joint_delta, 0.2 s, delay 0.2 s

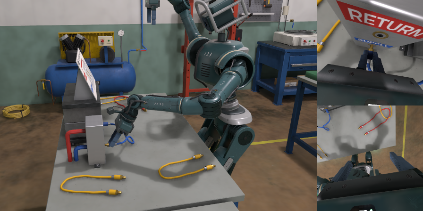R joints -14 147 52 81 146 -113 38, 347 -231 1368, 0 0 -100, 0 -100 0, 110. L joints 71 48 -79 84 58 -61 42, 627 286 919, 53 -1 -85, 0 -100 1, 16. Torso joints 412. Base. Camera 689 1404 1517, -21 -91 -36, -97 23 1

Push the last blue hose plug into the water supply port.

R496502500496499500498500 L504472504447511508470492 B500500500
